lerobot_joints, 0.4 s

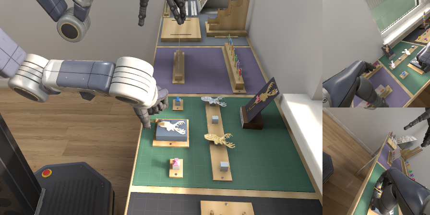R joints -31 30 62 88 14 -110 -104, 457 -171 30, 10 2 -99, 17 98 4, 0, tips 17 34 107, 19 55 109, 6 43 70, -10 40 62, -22 40 56. L joints -1 33 -14 107 18 -95 5, 511 52 208, 7 -17 -98, -92 36 -13, 96, tips 15 12 123, 21 -106 124, 4 -106 125, -13 -107 122, -28 -104 102. Torso joints 620. Camera 457 -671 475, 5 78 -63, 100 -9 -3
{"right_j1.pos": -30.7, "right_j2.pos": 30.0, "right_j3.pos": 61.8, "right_j4.pos": 88.1, "right_j5.pos": 13.6, "right_j6.pos": -109.9, "right_j7.pos": -104.0, "right_grip.pos": 0, "right_thumb_x.pos": 17.1, "right_thumb_y.pos": 33.8, "right_thumb_z.pos": 106.9, "right_index_x.pos": 18.6, "right_index_y.pos": 54.9, "right_index_z.pos": 108.6, "right_middle_x.pos": 6.4, "right_middle_y.pos": 43.3, "right_middle_z.pos": 69.8, "right_ring_x.pos": -9.6, "right_ring_y.pos": 40.4, "right_ring_z.pos": 61.9, "right_little_x.pos": -21.6, "right_little_y.pos": 40.0, "right_little_z.pos": 55.8, "left_j1.pos": -1.1, "left_j2.pos": 33.2, "left_j3.pos": -13.7, "left_j4.pos": 107.3, "left_j5.pos": 17.6, "left_j6.pos": -94.5, "left_j7.pos": 5.0, "left_grip.pos": 100, "left_thumb_x.pos": 15.0, "left_thumb_y.pos": 12.0, "left_thumb_z.pos": 123.1, "left_index_x.pos": 21.1, "left_index_y.pos": -105.6, "left_index_z.pos": 124.2, "left_middle_x.pos": 4.0, "left_middle_y.pos": -106.2, "left_middle_z.pos": 125.3, "left_ring_x.pos": -12.6, "left_ring_y.pos": -106.9, "left_ring_z.pos": 121.5, "left_little_x.pos": -28.2, "left_little_y.pos": -104.4, "left_little_z.pos": 102.2, "t1.pos": 620.1}

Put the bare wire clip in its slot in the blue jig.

{"right_j1.pos": -31.2, "right_j2.pos": 29.3, "right_j3.pos": 62.8, "right_j4.pos": 87.0, "right_j5.pos": 14.0, "right_j6.pos": -108.0, "right_j7.pos": -102.6, "right_grip.pos": 0, "right_thumb_x.pos": 17.3, "right_thumb_y.pos": 36.9, "right_thumb_z.pos": 105.6, "right_index_x.pos": 18.7, "right_index_y.pos": 53.1, "right_index_z.pos": 107.1, "right_middle_x.pos": 6.3, "right_middle_y.pos": 43.3, "right_middle_z.pos": 69.6, "right_ring_x.pos": -9.6, "right_ring_y.pos": 40.4, "right_ring_z.pos": 61.8, "right_little_x.pos": -21.0, "right_little_y.pos": 39.5, "right_little_z.pos": 56.1, "left_j1.pos": -1.1, "left_j2.pos": 33.2, "left_j3.pos": -13.7, "left_j4.pos": 107.3, "left_j5.pos": 17.6, "left_j6.pos": -94.5, "left_j7.pos": 5.0, "left_grip.pos": 100, "left_thumb_x.pos": 15.0, "left_thumb_y.pos": 11.9, "left_thumb_z.pos": 123.1, "left_index_x.pos": 21.1, "left_index_y.pos": -105.6, "left_index_z.pos": 124.2, "left_middle_x.pos": 4.0, "left_middle_y.pos": -106.2, "left_middle_z.pos": 125.3, "left_ring_x.pos": -12.6, "left_ring_y.pos": -106.9, "left_ring_z.pos": 121.5, "left_little_x.pos": -28.2, "left_little_y.pos": -104.4, "left_little_z.pos": 102.2, "t1.pos": 620.1}
